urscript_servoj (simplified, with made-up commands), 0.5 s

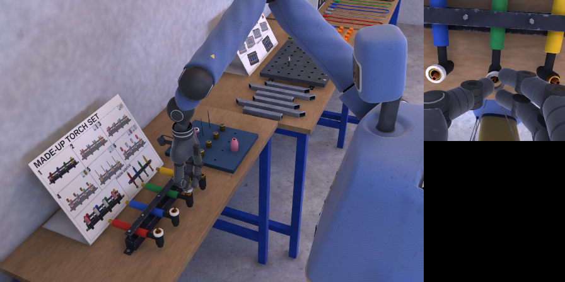R joints 130 10 -108 116 -61 30 -76, 566 124 95, 0 2 -100, 8 -100 -2, 2, tips 0 -12 176, 15 14 178, -15 12 178. Torso joints 506. Base. Camera -79 963 998, 45 -68 -58, -86 -52 -5
servoj([2.2674, 0.1683, -1.8869, 2.0313, -1.0669, 0.5259, -1.3289])
rq_move(252)
set_thumb([0.000, -0.012, 0.176])
set_index([0.015, 0.014, 0.178])
set_middle([-0.015, 0.012, 0.178])
set_torso([0.506])
set_base([0.000, 0.000, 0.0000])

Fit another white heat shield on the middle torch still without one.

servoj([2.2454, 0.1633, -1.8970, 2.0363, -1.0615, 0.5010, -1.3251])
rq_move(255)
set_thumb([0.000, -0.007, 0.175])
set_index([0.015, 0.010, 0.177])
set_middle([-0.015, 0.009, 0.177])
set_base([0.000, 0.000, -0.0001])
